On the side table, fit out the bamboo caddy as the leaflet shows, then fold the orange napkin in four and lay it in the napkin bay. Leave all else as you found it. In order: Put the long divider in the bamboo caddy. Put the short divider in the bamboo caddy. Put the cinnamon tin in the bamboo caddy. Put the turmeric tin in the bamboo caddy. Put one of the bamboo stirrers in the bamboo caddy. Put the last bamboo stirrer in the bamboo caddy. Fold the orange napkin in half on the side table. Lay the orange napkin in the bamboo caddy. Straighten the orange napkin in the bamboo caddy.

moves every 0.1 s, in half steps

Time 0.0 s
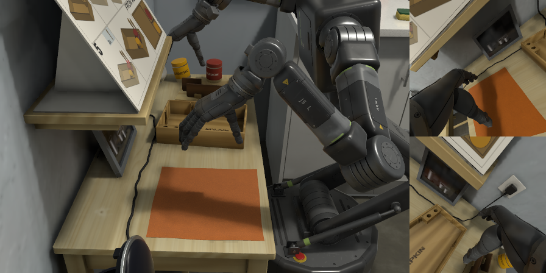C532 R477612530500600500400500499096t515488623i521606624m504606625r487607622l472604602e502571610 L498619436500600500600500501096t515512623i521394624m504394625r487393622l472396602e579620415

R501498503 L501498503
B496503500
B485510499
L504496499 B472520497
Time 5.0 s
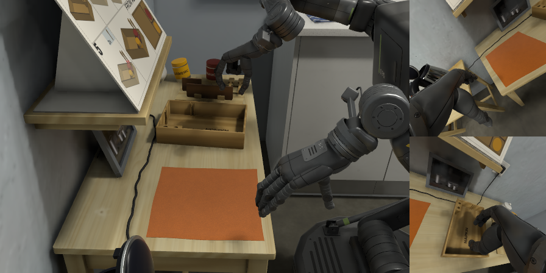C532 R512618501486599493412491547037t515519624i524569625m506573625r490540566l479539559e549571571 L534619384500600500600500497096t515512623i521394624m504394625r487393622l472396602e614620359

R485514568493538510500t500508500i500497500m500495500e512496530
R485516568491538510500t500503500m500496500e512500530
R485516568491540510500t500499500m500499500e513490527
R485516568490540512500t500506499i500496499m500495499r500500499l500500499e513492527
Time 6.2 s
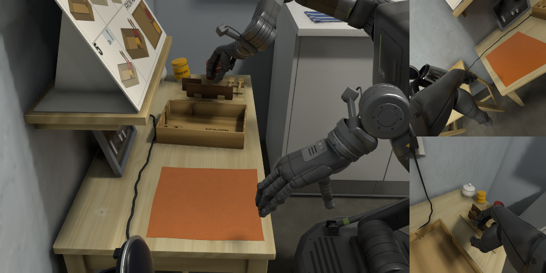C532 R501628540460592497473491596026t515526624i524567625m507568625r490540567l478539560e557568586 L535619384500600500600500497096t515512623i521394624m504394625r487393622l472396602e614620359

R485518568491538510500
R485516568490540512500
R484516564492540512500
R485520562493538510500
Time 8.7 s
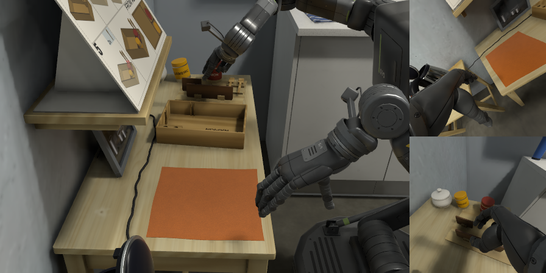C532 R495635560450586508516500599026t515526624i524567625m507568625r490540567l478539560e559576592 L534619384500600500600500497096t515512623i521394624m504394625r487393622l472396602e614620359

E487477
E471449
E458425
E455419
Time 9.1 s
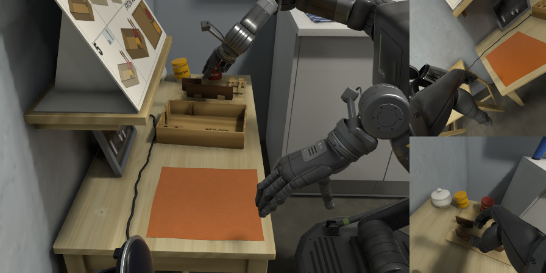C532 R495635560450586508516500599026t515526624i524567625m507568625r490540567l478539560e559576592 L534619384500600500600500497096t515512623i521394624m504394625r487393622l472396602e614620359

E465436
hold
hold
hold
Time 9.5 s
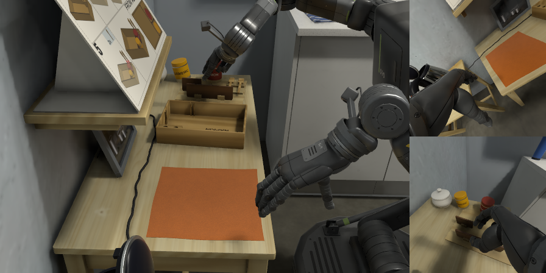C532 R495635560450586508516500599026t515526624i524567625m507568625r490540567l478539560e559576592 L534619384500600500600500497096t515512623i521394624m504394625r487393622l472396602e614620359

hold
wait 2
R502500502i500501500
R502512500r500500499
R502526500t500505499i500499500m500498499r500500498l501500499
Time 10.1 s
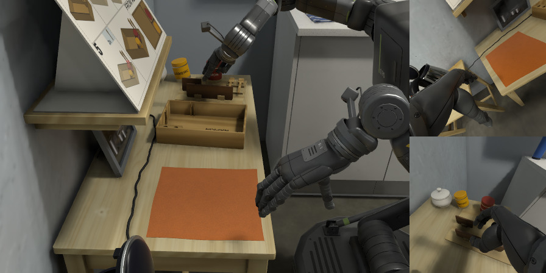C532 R495636560450586508516500599026t515526624i524568625m507568625r490540566l478539560e559576592 L534619384500600500600500497096t515512623i521394624m504394625r487393622l472396602e614620359

R502540500500500498500t500501500i500499500m500498500r500500499l501500500
R502544500t500503501i500497501m500496501
R502540502t500502501i500497501r500500501
R502532502t500504500i500495500m500495500
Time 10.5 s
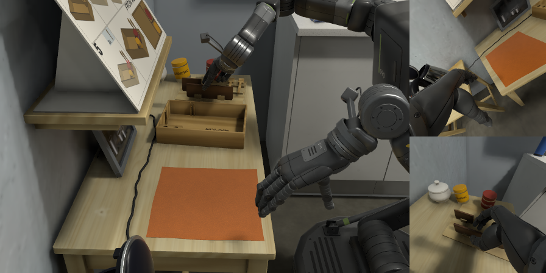C532 R495644560451587508516500599019t515530625i524565626m506564626r490540566l479539560e558580591 L534619384500600500600500497096t515512623i521394624m504394625r487393622l472396602e614620359

R502520502t500505500i500493500m500494500
Rt500505500i500494500m500494500
Rt500504500i500494500m500495500
Rt500505500i500493500m500494500
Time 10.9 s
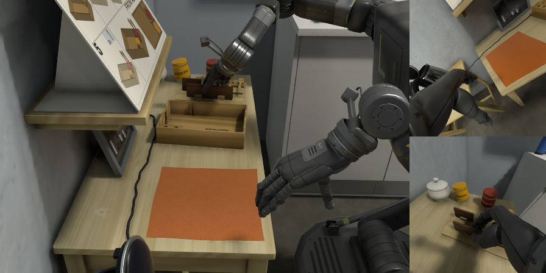C532 R495646560451587508516500599007t515535625i524557626m506557626r490540566l479539560e557582590 L534619384500600500600500497096t515512623i521394624m504394625r487393622l472396602e614620359

Rt500505500i500493500m500494500
Rt500505500i500494500m500495500
Rt500503498i499497498m500498498
Rt501509497i498496498m499496497r500501498l500500498
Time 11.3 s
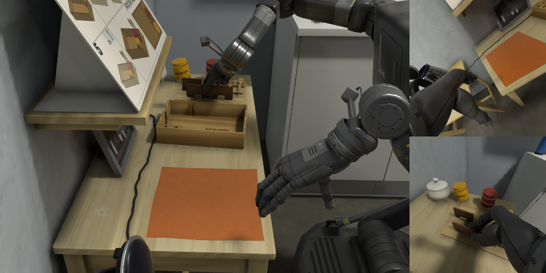C532 R495646560451587508516500599002t515536625i524553626m507554626r490540566l479539560e558581590 L534619384500600500600500497096t515512623i521394624m504394625r487393622l472396602e614620359

Rt501514494i498495497m499494496r500500497l500500497
Rr500500497
Ri499493497r500500497l501500497
R502486502m499493497r500500497
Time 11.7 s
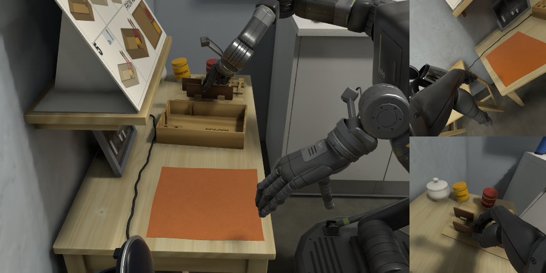C532 R495646560451587508516500599000t515538624i524553625m506554625r490540563l479539557e557582590 L534619384500600500600500497096t515512623i521394624m504394625r487393622l472396602e614620359

R502466502r500500497l501501498
R500438498500498500500r500500497l500500498
R499412492500494500500
R497414482500484500500r500501497l500500498
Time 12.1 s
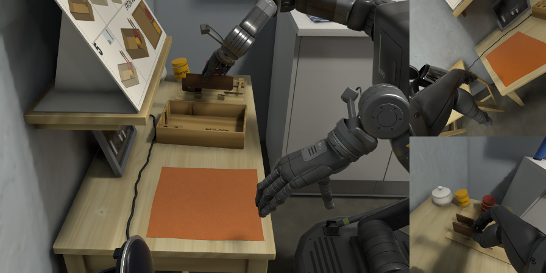C532 R495637560451587507514500599000t515538624i524553625m506553625r490540559l479539554e559577591 L534619384500600500600500497096t515512623i521394624m504394625r487393622l472396602e614620359

R492444467498472500500
R491480457498462498500
R487496453498458498500t502513496r499501499l500501499
R487500453498458498500
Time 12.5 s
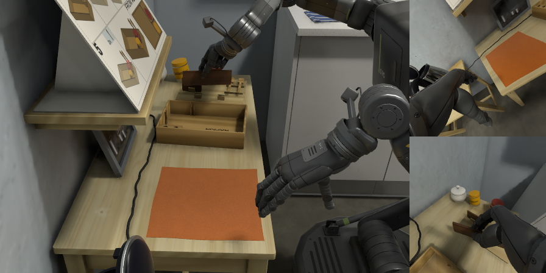C532 R492630550452588494489501599000t515538624i524553625m506553625r490541557l479540552e560573592 L534619384500600500600500497096t515512623i521394624m504394625r487393622l472396602e614620359

R487500455498458498500
R489500455498458498500r500501499l500501499e502492500
R489500455498458500500
R487500453498458500500
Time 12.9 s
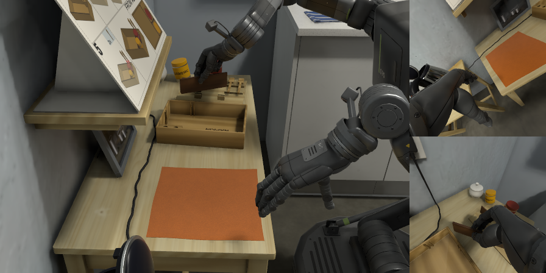C532 R490630542456588482466502594000t515538624i524553625m506553626r490542556l478541551e560572592 L534619384500600500600500497096t515512623i521394624m504394625r487393622l472396602e614620359

R487500453498458498500
R487500453498458498500
R487500453498458498500
R487500455498458500500
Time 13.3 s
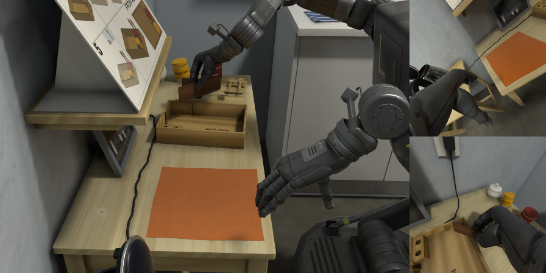C532 R487631531465589469439503579000t515538624i524553625m506553626r490542556l478542551e560572592 L534619384500600500600500497096t515512623i521394624m504394625r487393622l472396602e614620359

R487500455498458500500
R487500453498458498500
R485500453498458498500
R485498451498458498500
